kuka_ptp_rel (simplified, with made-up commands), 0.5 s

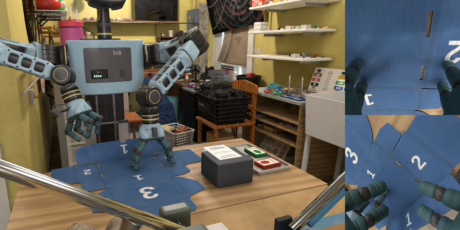R joints 114 54 -124 128 -104 50 41, 441 -128 986, 33 27 -91, -73 -54 -42, 37, tips 19 -27 111, 19 26 111, -19 27 111, -19 -27 111. L joints 106 16 -130 93 -83 52 162, 489 70 897, 13 0 -99, -1 100 0, 112, tips 18 66 131, 19 -66 131, -19 -64 131, -19 64 131. Torso joints 740. Base. Camera 1384 -198 1290, -91 34 -24, 36 93 -1

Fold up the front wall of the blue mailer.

R: PTP_REL {A1 -17.12, A2 -4.47, A3 13.62, A4 -31.91, A5 36.62, A6 7.80, A7 -78.50}
R: GRIP(37.6)
L: PTP_REL {A1 0.03, A2 -0.06, A3 -0.01, A4 0.05, A5 -0.04, A6 0.01, A7 0.12}
L: GRIP(100.2)
L: SET_thumb({thumb_x 0.1, thumb_y -1.7, thumb_z 1.2})
L: SET_index({index_x 0.0, index_y 1.3, index_z 0.1})
